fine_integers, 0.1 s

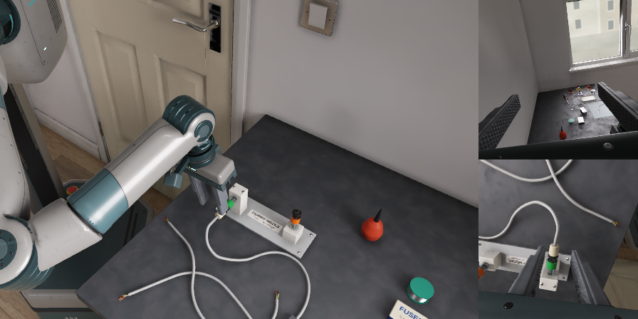R 533 -373 885, 15 11 -98, -81 58 -5, 42. L 488 -100 1339, 77 -63 -7, -63 -78 0, 128. Camera 555 -940 1575, 4 71 -70, 100 -2 3
53272,-37251,88507,-13556,26308,495,4219,48773,-10027,133949,19007,-6748,17673,12800

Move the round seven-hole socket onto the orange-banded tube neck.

53374,-37291,88165,-13562,26305,501,4219,48764,-10009,133948,18995,-6741,17683,12800
